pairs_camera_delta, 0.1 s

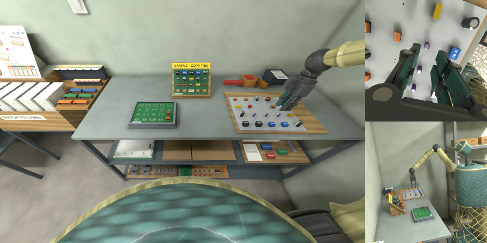R 535 -85 670, 0 65 76, -1 76 -65, 30. Base. Camera 554, 0 -65 -76

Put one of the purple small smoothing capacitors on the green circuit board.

position x=+22 y=+4 z=+6 rotation rx=+0.0 ry=+0.6 rz=-0.3 | base forward=+0 left=+0 turn_left=+0.0
